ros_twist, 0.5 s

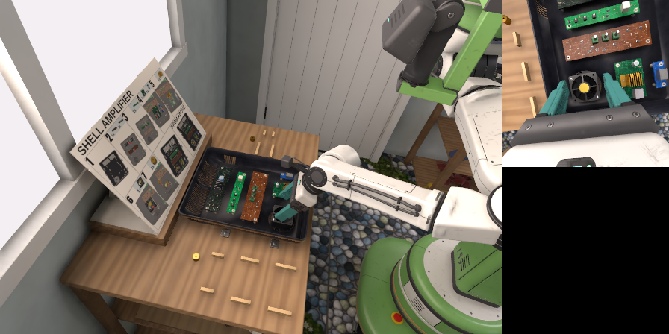R 615 244 70, 45 7 -89, 16 -99 1, 66. Base. Camera 548 789 778, 21 -66 -72, -93 -37 7

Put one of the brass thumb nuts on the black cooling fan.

twist: {linear: {x: 0.094, y: -0.143, z: 0.050}, angular: {x: 0.01, y: 0.04, z: -0.13}}
gripper: {position: 0.040}
cmd_vel: {linear: {x: 0.000, y: 0.000}, angular: {z: 0.000}}
